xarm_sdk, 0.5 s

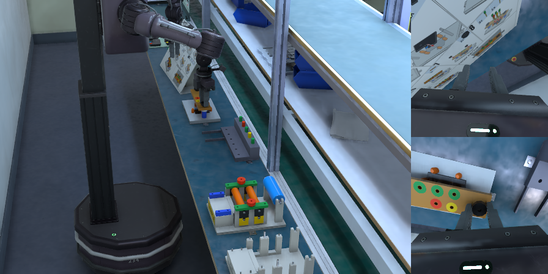R 362 -89 91, 0 0 -100, 30 -95 0, 27. L 300 345 158, 0 0 -100, -64 -76 0, 37. Base. Camera -104 -2467 1238, 17 86 -48, 98 -19 0
right.set_servo_cartesian([361.6, -88.6, 91.4, 179.8, 0.1, 17.4])
right.set_gripper_position(209)
left.set_servo_cartesian([300.3, 345.1, 157.6, 179.8, 0.2, -40.1])
left.set_gripper_position(289)
base.move(0.0, 0.0, 0.0)

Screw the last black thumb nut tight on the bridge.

right.set_servo_cartesian([361.0, -88.3, 91.4, 179.8, 0.2, 22.3])
right.set_gripper_position(271)
left.set_servo_cartesian([300.2, 345.0, 157.7, 179.8, 0.2, -40.1])
base.move(0.0, -0.2, 0.0)
